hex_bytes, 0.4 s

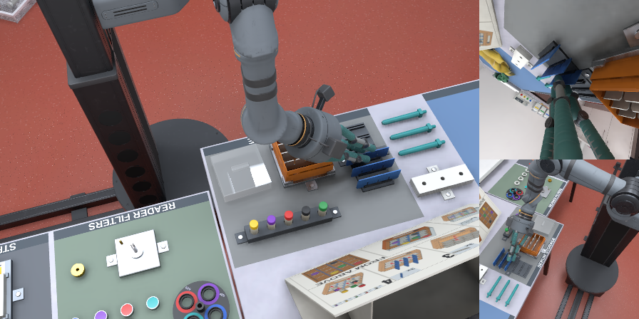R 216 878 578, 72 66 19, -64 75 -16, 14. Camera 924, -5 84 54, 100 6 0

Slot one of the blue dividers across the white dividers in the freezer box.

80580A801800800800FF8
